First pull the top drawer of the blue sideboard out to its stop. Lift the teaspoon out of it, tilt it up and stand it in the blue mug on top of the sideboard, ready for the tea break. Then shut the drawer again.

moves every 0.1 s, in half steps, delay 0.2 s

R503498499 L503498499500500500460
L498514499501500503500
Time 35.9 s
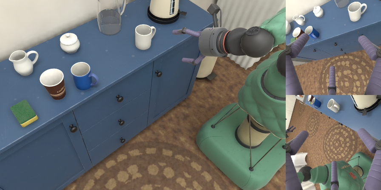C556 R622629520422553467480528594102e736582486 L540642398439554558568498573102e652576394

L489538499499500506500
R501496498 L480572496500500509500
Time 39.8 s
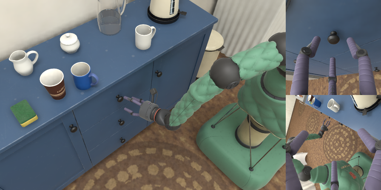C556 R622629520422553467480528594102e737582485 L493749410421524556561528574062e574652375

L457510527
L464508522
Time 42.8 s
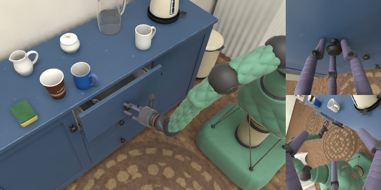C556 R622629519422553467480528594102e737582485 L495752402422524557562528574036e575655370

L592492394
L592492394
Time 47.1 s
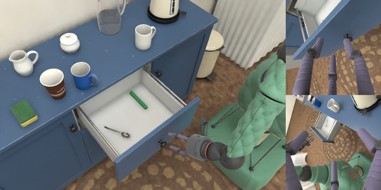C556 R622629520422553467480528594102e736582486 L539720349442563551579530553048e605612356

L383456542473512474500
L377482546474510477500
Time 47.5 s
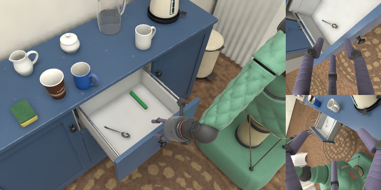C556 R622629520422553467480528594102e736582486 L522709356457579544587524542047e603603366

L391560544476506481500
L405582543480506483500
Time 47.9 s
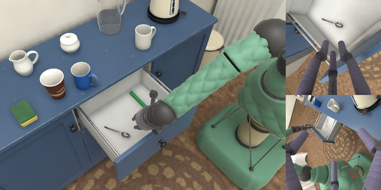C556 R622629520422553467480528594102e737582485 L502716364469589534592519534024e590609368

L437614542485494485500
L441616544485490485500
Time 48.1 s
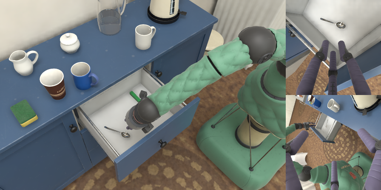C556 R622629520422553467480528594102e737582485 L495724367475592529593516532024e582617369

L440616545487484486500
L437612551486476488500
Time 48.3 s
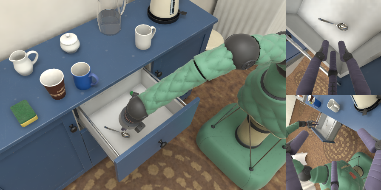C556 R622629520422553467480528594102e737582485 L490734371478594525594513533024e575625371

L435602554486468488500
L434590556485464490500
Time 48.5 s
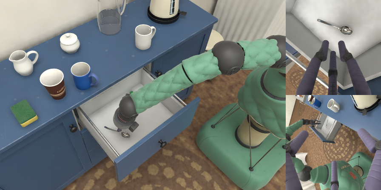C556 R622629520422553467480528594102e737582485 L484744375482596520593510536024e569634373

L442570551489464492500
L454550541490470493500
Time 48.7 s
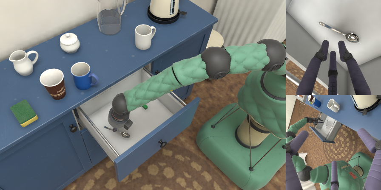C556 R622629520422553467480528594102e737582485 L478752379484598515589508544024e564644377

L470530527493478496500
L484514514496486498500
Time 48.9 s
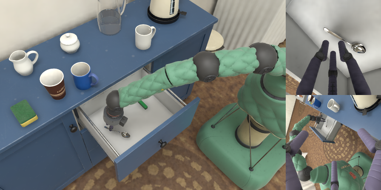C556 R622629520422553467480528594102e737582485 L473758384485598510585508553024e560653382

L495502504
hold
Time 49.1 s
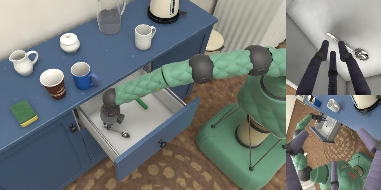C556 R622629520422553467480528594102e737582485 L471761386486599507581507558024e558660386

hold
hold
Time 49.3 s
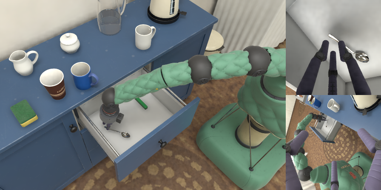C556 R622629520422553467480528594102e737582485 L470761386486599506580508559024e557662387

hold
L503498499
L503500499
hold
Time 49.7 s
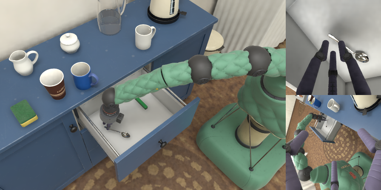C556 R622629520422553467480528594102e737582485 L470761386486599506580508559024e557662387

hold
hold
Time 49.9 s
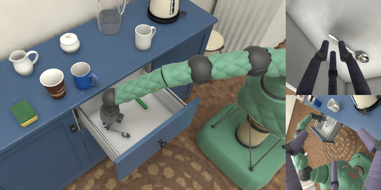C556 R622629520422553467480528594102e737582485 L470762386486599506580508559024e557662387

L500510500
L499524502
L499532502500502500500
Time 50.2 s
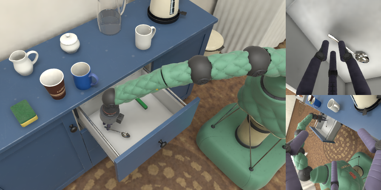C556 R622629520422553467480528594102e737582485 L470762386486599506580508559024e557662387

L499530502
L500524500
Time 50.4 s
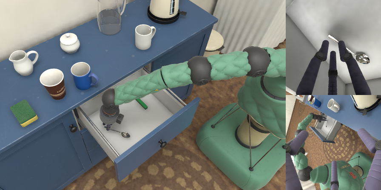C556 R622629520422553467480528594102e737582485 L470764386486599506580508559024e557664387

L502520501
L502512501
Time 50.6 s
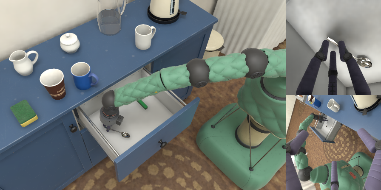C556 R622629520422553467480528594102e737582485 L469767386486599506581508559024e557668387

hold
L503498499
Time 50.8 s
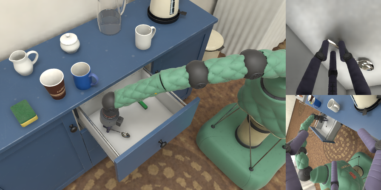C556 R622629520422553467480528594102e737582485 L469769386486599507581507559024e557670387

L503498499500500500476
hold
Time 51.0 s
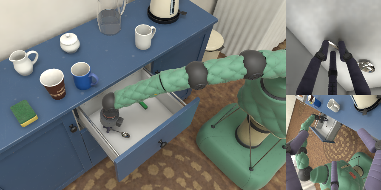C556 R622629520422553467480528594102e737582485 L469770387486599507581507559024e557671388

hold
hold
hold
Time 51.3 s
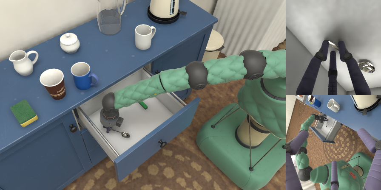C556 R622629520422553467480528594102e737582485 L469770386486599506581508559022e557671388

hold
hold
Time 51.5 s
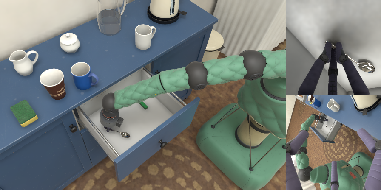C556 R622629520422553467480528594102e737582485 L469770386486599506581507559011e557671388

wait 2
L509466491507504508500
L517434484512508515500
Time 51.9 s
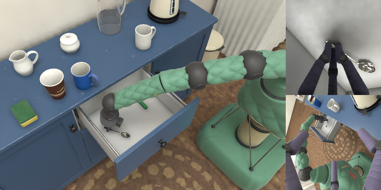C556 R622629520422553467480528594102e737582485 L469770386486599506581507559010e557671388

L526396475518512525500
L531374476522516527500
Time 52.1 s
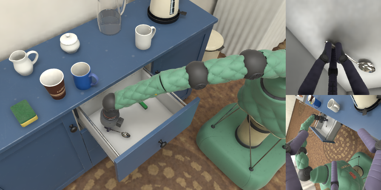C556 R622629520422553467480528594102e737582485 L470770387486599507581507558010e557670387

L530364477524516528500
R502498501 L525356482525516529500
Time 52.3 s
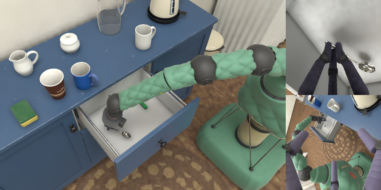C556 R622629520422553467480528594102e737582485 L472760384477596514582511555010e559658383

L518354487525516529500
L514352491526516532500
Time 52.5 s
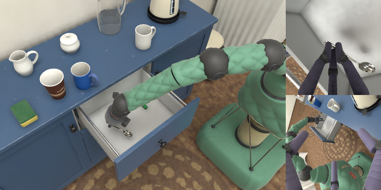C556 R622629520422553467480528594102e737582485 L474752383472594520584514553010e563646379

L509350496526516532500
L504348500526516532500
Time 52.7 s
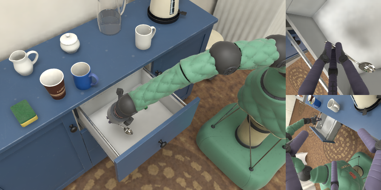C556 R622629520422553467480528594102e737582485 L476737381464589529585518550010e568636375

L497348505525516529500
L491348509525516529500
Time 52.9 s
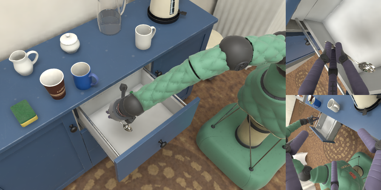C556 R622629520422553467480528594102e737582486 L476726381457583537585522548010e573629373

L484348514525516529500
L480348517526516532500
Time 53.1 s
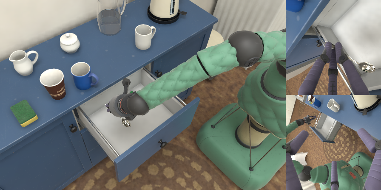C556 R622629520422553467480528594102e737582486 L476716381454578543585525547010e577623372

L476350524526514532500
L472354528525514529500
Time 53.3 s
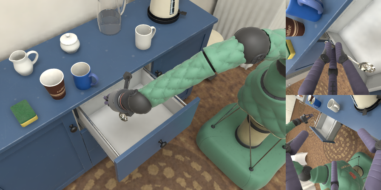C556 R622629520422553467480528594102e737582486 L474701382449569552585530544010e580619371

L465356536525514529500
L460362542525514529500
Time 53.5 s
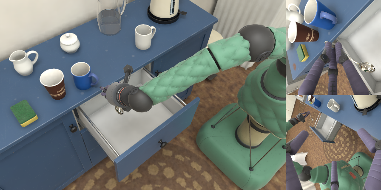C556 R622629520422553467480528594102e737582486 L473692384446562557584533543010e582617371

L450370553524514531500
L441382564524512531500
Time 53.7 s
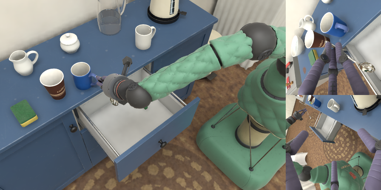C556 R622629520422553467480528594102e737582486 L469678387443551565582537542010e582615371

L432404577524512528500
L427430588524512528500
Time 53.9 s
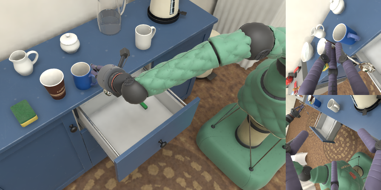C556 R622629520422553467480528594102e737582486 L465667391442542570581541542010e581615371

L422462592524512528500
L421490590522510527500
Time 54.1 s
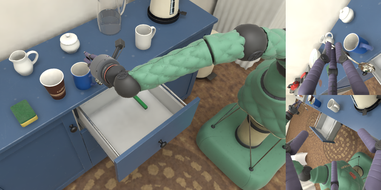C556 R622629520422553467480528594102e737582485 L459660398442532575579545542010e578618373

L432508577519508524500
L449516559516504517500
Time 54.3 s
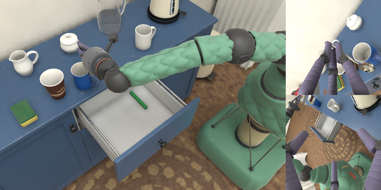C556 R622629520422553467480528594102e737582485 L452657406443523579577548542010e573624375

L472512535510502512500
hold
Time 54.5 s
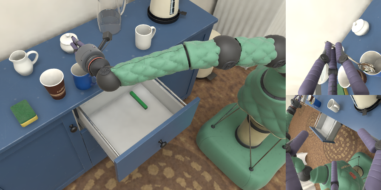C556 R622629520422553467480528594102e737582485 L446658412444515581575551542010e567632378

hold
L502496501
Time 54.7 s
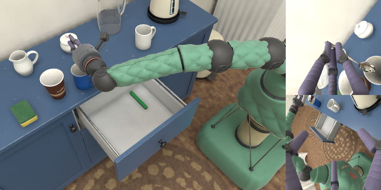C556 R622629520422553467480528594102e737582485 L444659415444511582574552544010e564638379

hold
hold
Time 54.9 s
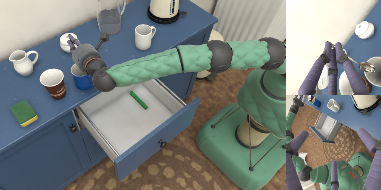C556 R622629520422553467480528594102e737582485 L444659415444511582573552544010e564639380

hold
L502526501
